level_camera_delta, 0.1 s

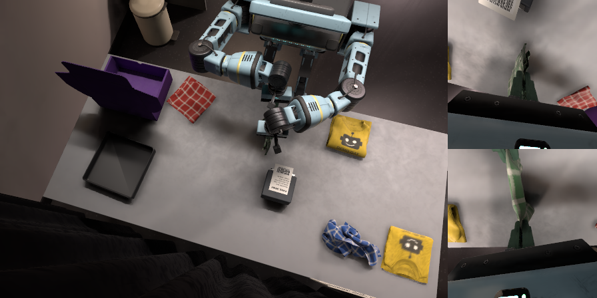R 153 1183 541, -2 98 -18, -99 0 11, 3. L 133 1181 423, 0 100 9, -99 -1 11, 4. Base. Camera 2142, -4 95 30, 100 4 0

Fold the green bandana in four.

R482496491496488503503 L495490492495487503502
